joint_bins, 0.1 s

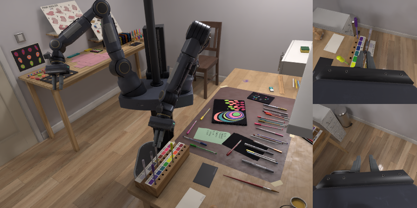R joints 46 -13 -12 113 27 48 -79, 313 -480 347, 60 2 -80, 3 -100 0, 24. L joints -8 47 7 113 29 -27 -49, 560 46 160, 69 -25 -68, -34 -94 0, 8. Torso joints 539. Base. Camera 1304 171 820, -85 -12 -51, -8 99 -10

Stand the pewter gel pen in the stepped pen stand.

128 128 128 128 128 128 128 56 126 130 126 126 130 129 127 0 128 128 128 128
